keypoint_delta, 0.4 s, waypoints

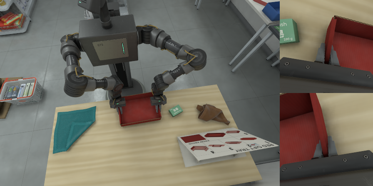R -173 967 328, 7 88 -46, -99 0 -15, 10. L 119 958 338, 7 86 -50, -99 -1 -15, 10. Base. Camera 995, -2 89 45, 100 2 0

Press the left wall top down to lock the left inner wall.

R500509502495496493504496494 L501512499502500503494500501 B501500500
